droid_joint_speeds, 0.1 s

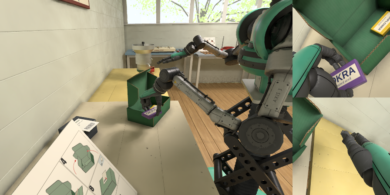R joints 16 53 -20 137 22 -81 50, 445 -212 214, 20 -1 -98, 98 -4 20, 29, tips 55 104 74, 27 143 97, 4 153 102, -18 145 98, -40 123 85. L joints 12 30 -17 118 31 -77 5, 460 159 111, 0 0 -100, -91 42 0, 47, tips 15 -15 124, 24 -77 126, 6 -78 125, -10 -42 56, -22 -42 51. Torso joints 306. Base. Camera 252 805 470, 32 -86 -40, -94 -34 -1

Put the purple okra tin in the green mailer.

[0.00, 0.00, 0.00, 0.01, 0.00, 0.00, 0.00, 0.70, 0.000, 0.000, 0.000, 0.000, 0.000, 0.000, 0.000, 0.000, 0.000, 0.000, 0.000, 0.000, 0.000, 0.000, 0.000, 0.17, -0.57, -0.58, 0.02, -1.11, -0.35, 0.91, 0.67, 0.000, 0.000, 0.000, 0.000, 0.000, 0.000, 0.000, 0.000, 0.000, 0.000, 0.000, 0.000, 0.000, 0.000, 0.000, 0.000, 0.000, 0.000, 0.00]
